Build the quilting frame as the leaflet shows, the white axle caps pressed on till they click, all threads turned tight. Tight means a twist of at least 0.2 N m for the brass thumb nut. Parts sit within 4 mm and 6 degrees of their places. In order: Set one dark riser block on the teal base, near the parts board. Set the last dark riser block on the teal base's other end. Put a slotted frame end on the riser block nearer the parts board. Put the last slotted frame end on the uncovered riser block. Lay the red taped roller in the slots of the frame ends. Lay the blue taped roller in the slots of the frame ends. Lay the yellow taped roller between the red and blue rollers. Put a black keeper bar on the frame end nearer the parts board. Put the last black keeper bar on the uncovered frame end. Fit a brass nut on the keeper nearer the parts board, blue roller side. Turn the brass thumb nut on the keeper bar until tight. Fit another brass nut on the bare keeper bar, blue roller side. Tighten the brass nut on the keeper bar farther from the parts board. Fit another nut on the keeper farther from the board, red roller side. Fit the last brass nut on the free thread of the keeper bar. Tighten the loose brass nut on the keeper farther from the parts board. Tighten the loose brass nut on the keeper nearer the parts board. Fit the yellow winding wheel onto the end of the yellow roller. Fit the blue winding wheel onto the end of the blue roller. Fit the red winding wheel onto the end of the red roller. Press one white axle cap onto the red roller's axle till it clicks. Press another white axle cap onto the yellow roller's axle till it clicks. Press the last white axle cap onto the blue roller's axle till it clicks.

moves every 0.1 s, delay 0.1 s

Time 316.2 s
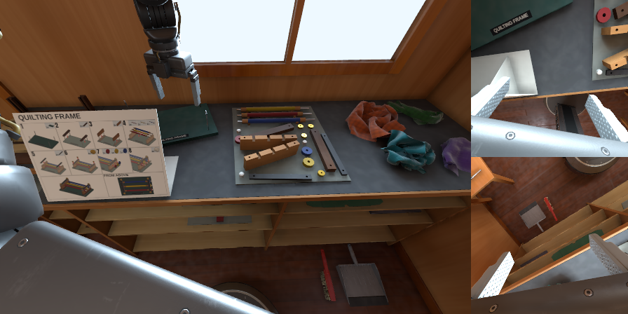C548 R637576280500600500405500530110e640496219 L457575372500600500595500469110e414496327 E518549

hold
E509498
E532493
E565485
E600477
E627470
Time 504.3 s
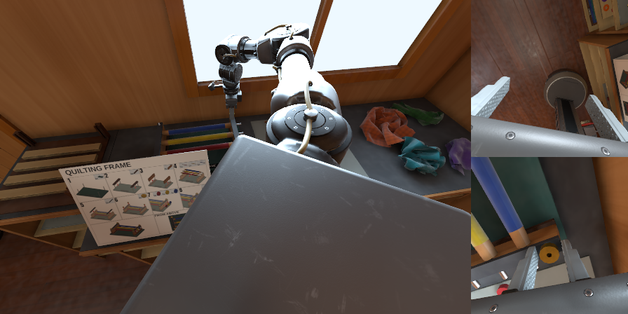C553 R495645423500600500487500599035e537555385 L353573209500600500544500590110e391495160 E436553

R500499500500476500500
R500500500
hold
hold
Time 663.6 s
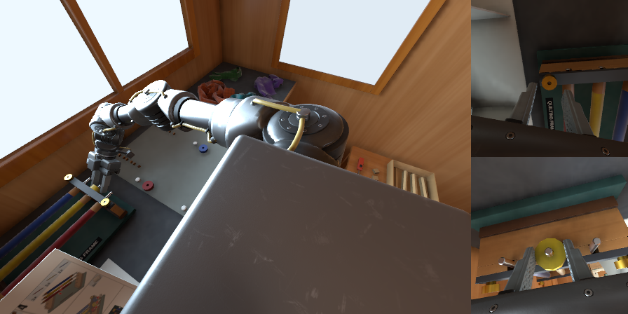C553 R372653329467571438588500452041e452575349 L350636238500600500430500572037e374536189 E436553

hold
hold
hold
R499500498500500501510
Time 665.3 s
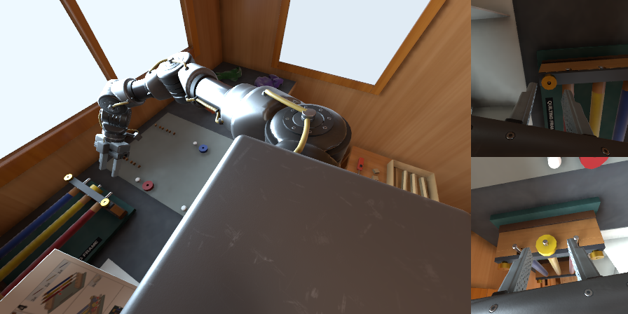C553 R386642343467581451589510456054e469562369 L350635238500600500430500572037e374536189 E436553

R535507521520495500500
R535508521520495499500
R536509522520494499500
R536508522520494499500
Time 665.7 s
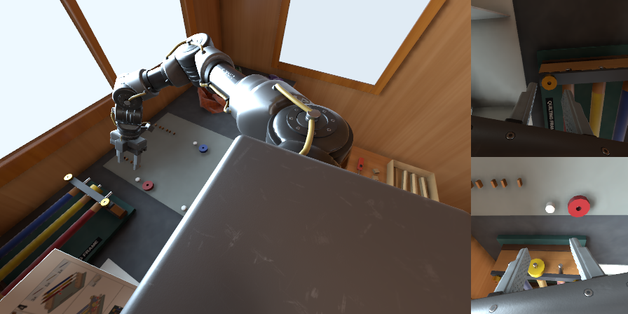C553 R398645351469590470592520465058e477557374 L350636238500600500430500572037e374536189 E436553

R536509522520495498500
R535509522520495497500
R536510522520494497500
R535509521519494497500e511492505
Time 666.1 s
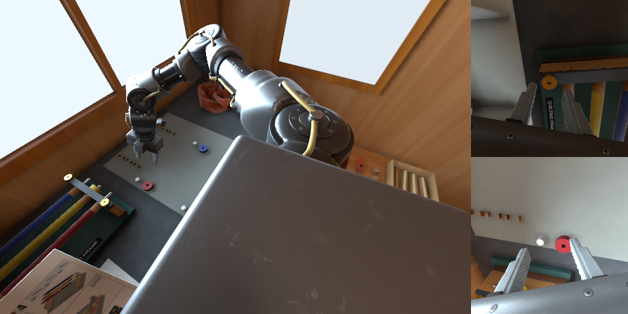C553 R412648360473596494594525479058e485554378 L350635238500600500430500572037e374536189 E436553

R536510522520494496500e508494504
R536509522520495496500
R536510522520495496500
R535509522519494495500
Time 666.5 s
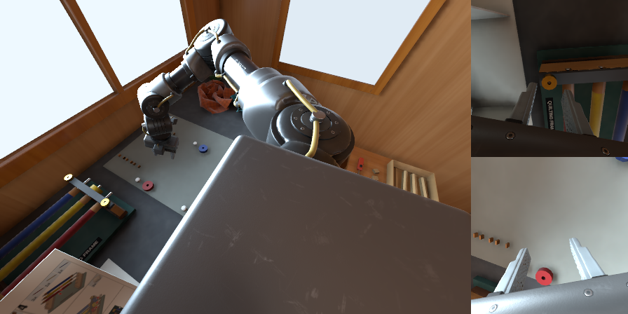C553 R428653370477595521597525495058e490553380 L350636238500600500431500572037e374536189 E436553

R536511522519494494500
R536511521519495494500e504515500
R536511521519496494500e504519500
R536512522520495494500e500518499
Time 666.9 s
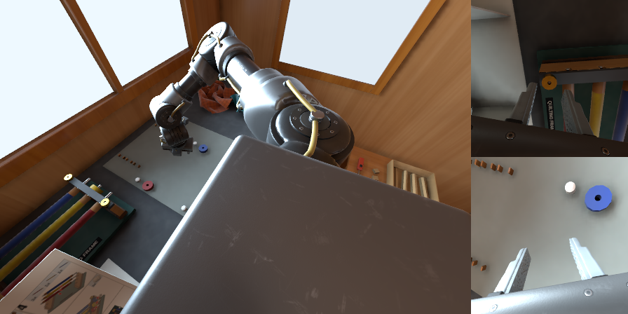C553 R443657378481588543598517508058e492558381 L350635238500600500430500572037e374536189 E436553

R535514521520495493500
R535516520519496493500
R529514517515497494500
R521511513511498495500
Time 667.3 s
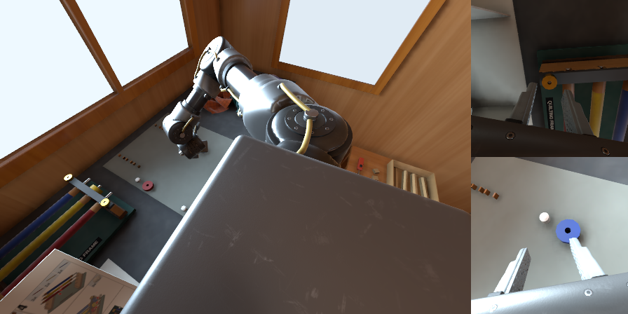C553 R457663387485576564598505517058e490565379 L350636238500600500430500572037e374537189 E436553

R511507507507499497500
R505503502
hold
hold
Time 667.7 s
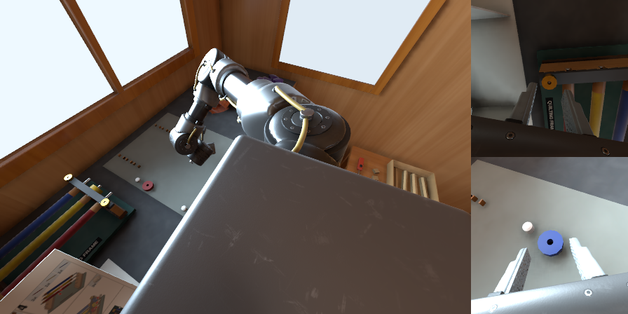C553 R461665389487571570598500519058e488568378 L350636238500600500430500572037e374537189 E436553

hold
R500504503
R499508507e510505503
R499512512e516507505
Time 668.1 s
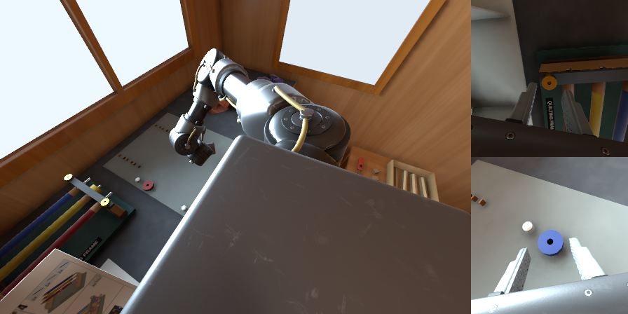C553 R461665390487571570598500518058e488569378 L350636238500600500430500572037e374537189 E436553

R498514514e518508505
R498513513e517508504
R498509509e513505504
R499504504
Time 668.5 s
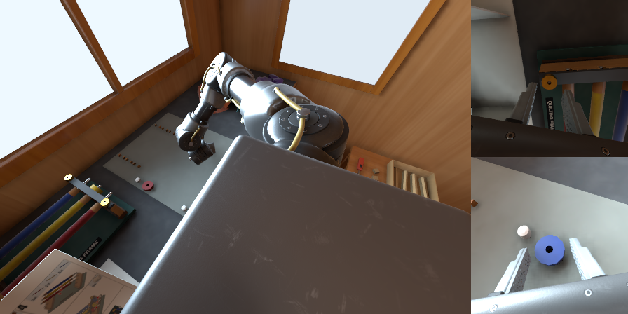C553 R460671395487571570598500518058e495572379 L350636238500600500431500572037e374537189 E436553

hold
hold
R500500500500500500460
R500500500500500500460
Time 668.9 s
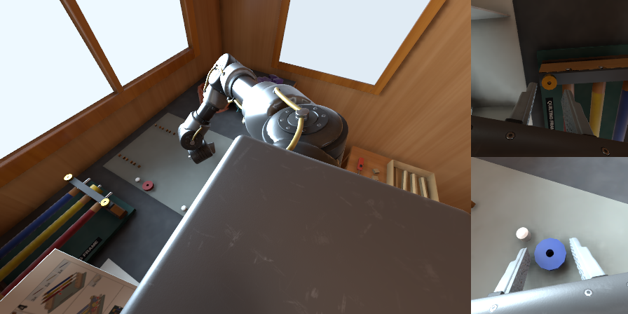C553 R459672396487571570598500518058e495572380 L350636238500600500430500572037e374537189 E436553

R500500500500500500460
R500500499500500500460
R500500500500500500460
R500500500500500500490
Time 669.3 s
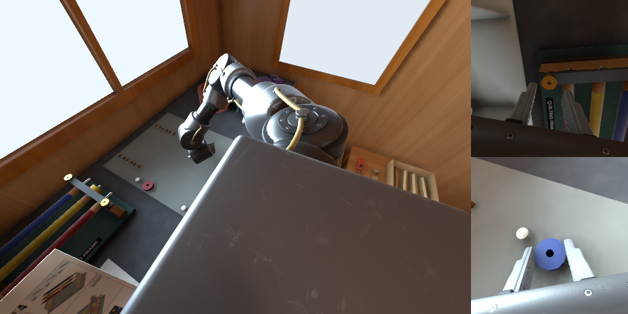C553 R459672396487571570598500518042e495573379 L350636238500600500430500572037e374537189 E436553

R500500500500500500490
R500500500500500500490
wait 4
R499491499499500501500e508497503
R495482497497500502500e515495504
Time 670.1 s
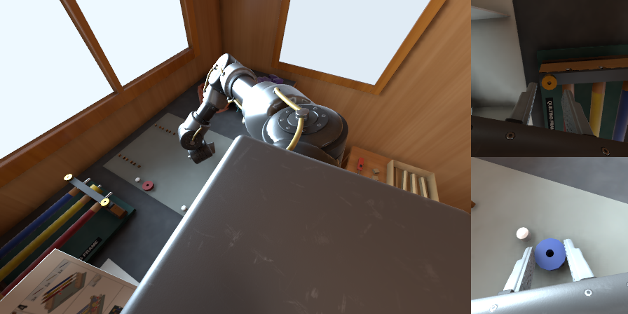C553 R459671395487571569598500518042e496572380 L350636238500600500430500572037e374537189 E436553

R484473491493501504500
R473470485489501506500
R464474481485501508500
R460482479483501509500
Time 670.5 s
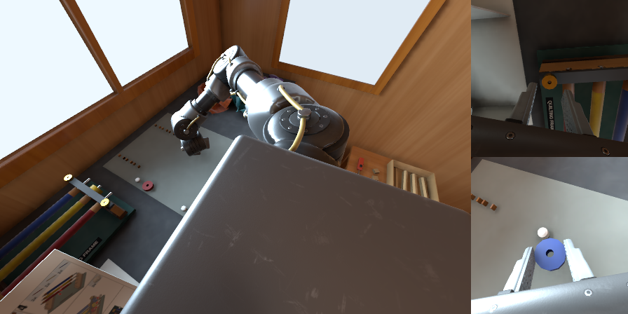C553 R452661391483577562598508517042e499568382 L350636238500600500430500572037e374537189 E436553

R459489478482502509500
R459490478482502509500
R460491477482502509500
R460491477482502509500
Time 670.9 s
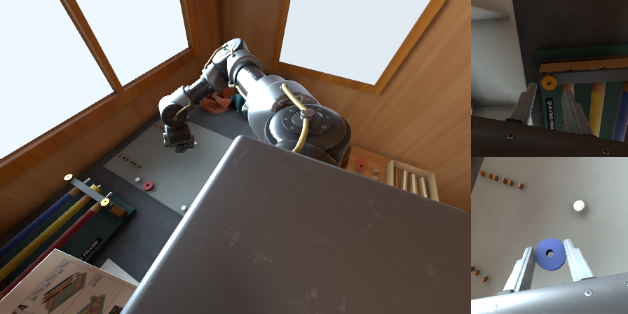C553 R436657383474587542597523511042e499564382 L350636238500600500431500572037e374537189 E436553

R459491477481502509500e493495499
R459491477481502508500
R459490477481502508500
R459491477481502508500
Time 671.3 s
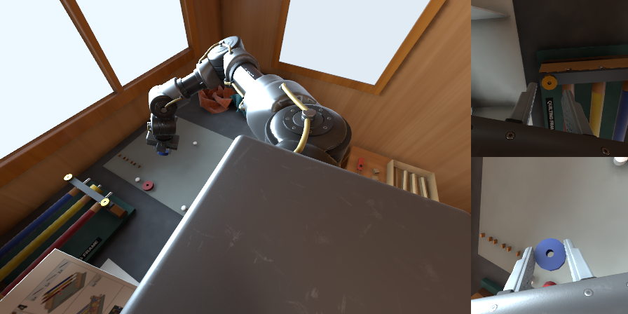C553 R417652373464592517593537498042e495562381 L350636238500600500431500572037e374537189 E436553

R459491477481502507500
R459491477481502507500
R460491477481502507500
R460491477481502506500
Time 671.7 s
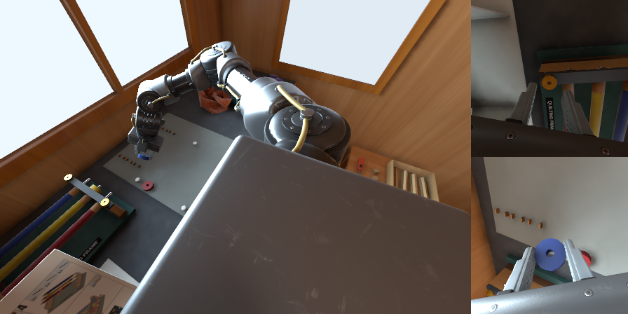C553 R403649365456590497589543487042e490564379 L350636238500600500430500572037e374537189 E436553

R460491477481502506500
R459491477481502506500
R460492477481502506500
R459491477480502506500
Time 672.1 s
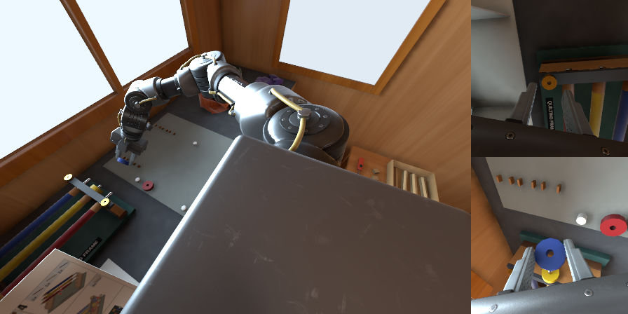C553 R385646354448581473585544471042e480569374 L350636238500600500430500572037e374536189 E436553

R460493478480502505500
R461495478481502504500
R467497482485501504500
R475498486489501503500
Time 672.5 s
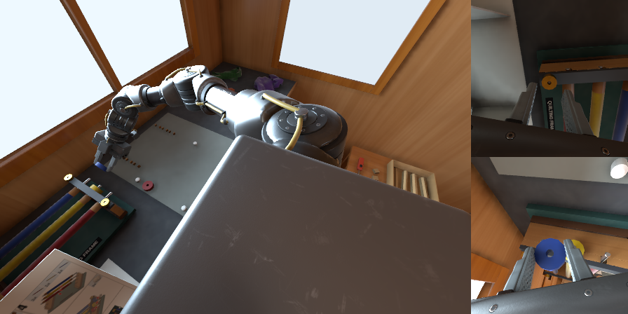C553 R371644347444570456582540459042e471574367 L350636238500600500430500572037e374537189 E436553

R487498493494501502500
R496499497497500501500
hold
R501500500500500500500
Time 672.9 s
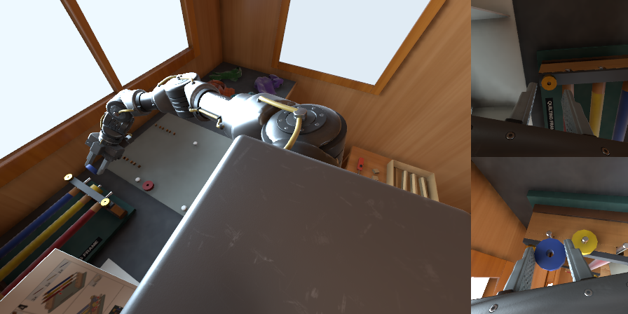C553 R366643344442565451581539456042e466576363 L350636238500600500430500572037e374537189 E436553

R500500500
hold
hold
R497506500
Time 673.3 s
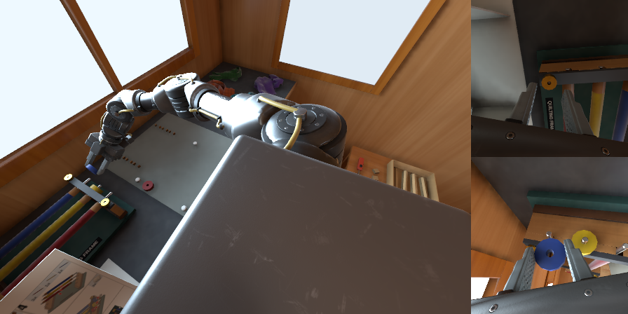C553 R366643344442565451581539456042e466576362 L350636238500600500430500572037e374537189 E436553

R494512500
R490520500
R488523500
R489519498
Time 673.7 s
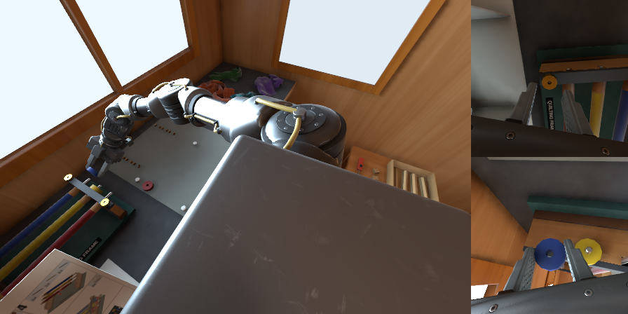C553 R363649344442565451581539456042e461578358 L350636238500600500430500572037e374536189 E436553

R492513497
R496506498
hold
R499500498
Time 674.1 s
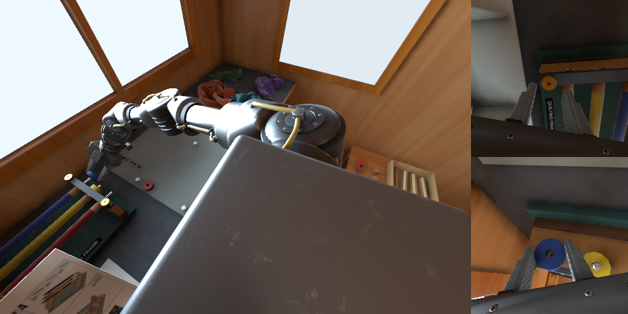C553 R361653344442565451581539456042e455581350 L350636238500600500430500572037e374537189 E436553

R498500496
R497500494
R497499494
R498499495
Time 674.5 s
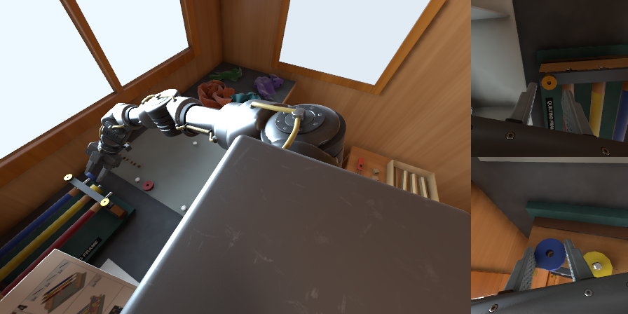C553 R360654342442565451581539456042e455581350 L350636238500600500430500572037e374537189 E436553

hold
hold
hold
R499501497
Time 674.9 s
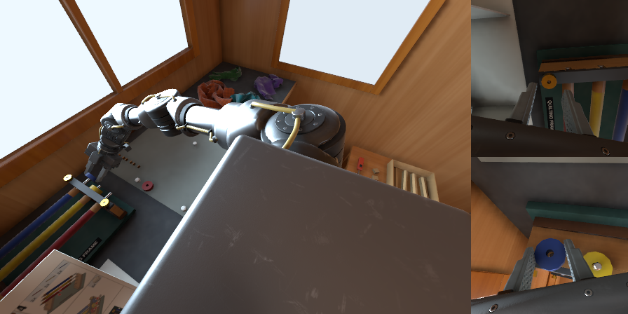C553 R360654342442565452581539456042e455581349 L350636238500600500430500572037e374537189 E436553

R500502499
R499501500
R497499500
R497497499
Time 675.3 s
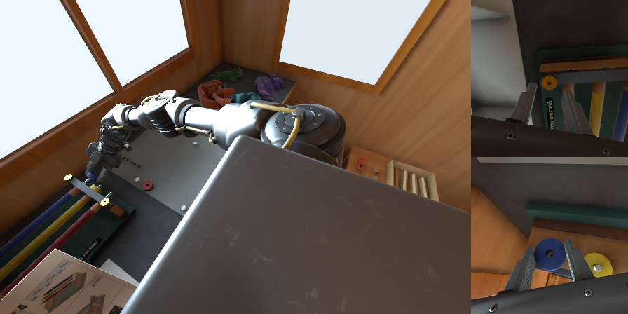C553 R360654343442565451581539456042e454581348 L350636238500600500430500572037e374537189 E436553

R498496498
R500495497500500500500
R501495496
R502498495
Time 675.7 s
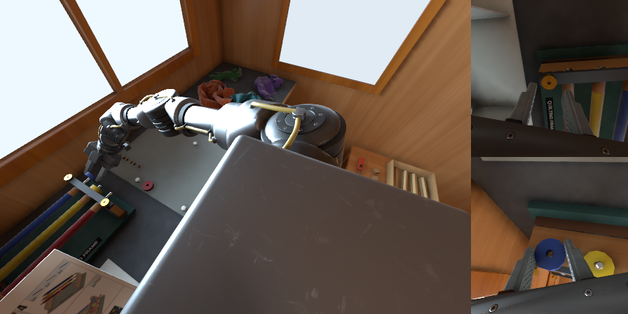C553 R360653342442565452581539456042e454581349 L350636238500600500430500572037e374537189 E436553

R502500495
R502502495
R500503496
R499502499
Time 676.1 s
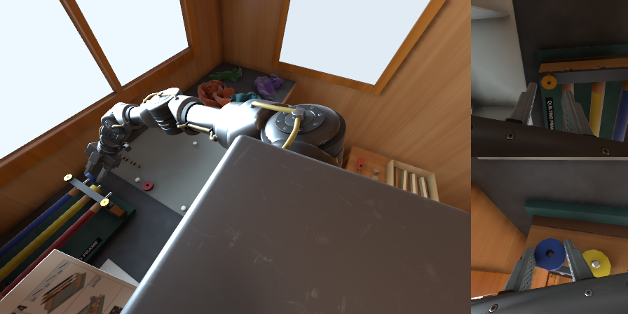C553 R360653341442565451581539456042e456581350 L350636238500600500430500572037e374537189 E436553

R498500501
R498499501
hold
R499500499
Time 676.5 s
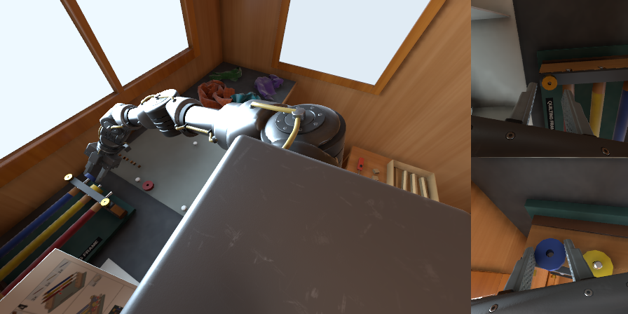C553 R360653341442565451581539456042e454581349 L350636238500600500430500572037e374537189 E436553

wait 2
R497500494
R494500488
R492500486
R494500489
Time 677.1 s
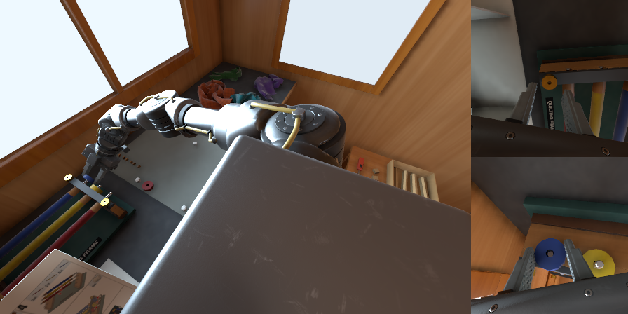C553 R358653338442565451581539456042e453581347 L350636238500600500430500572037e374537189 E436553

R497500494
hold
hold
R499500498500500500510
